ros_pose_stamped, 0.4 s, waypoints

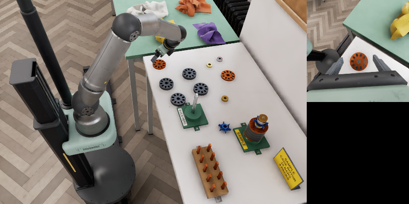R 439 292 71, -30 40 -87, 79 61 0, 92. Base. Camera 176 -701 976, 14 60 -79, 97 -23 0
pose: {position: {x: 0.4394, y: 0.2923, z: 0.0711}, orientation: {x: -0.427, y: -0.866, z: -0.114, w: 0.233}}
gripper: {position: 0.0920}
base: {forward: 0.0000, left: 0.0000, turn_left: 0.000}

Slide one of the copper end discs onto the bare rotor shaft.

pose: {position: {x: 0.4404, y: 0.2912, z: 0.0165}, orientation: {x: -0.427, y: -0.866, z: -0.114, w: 0.232}}
base: {forward: 0.0000, left: 0.0001, turn_left: 0.000}
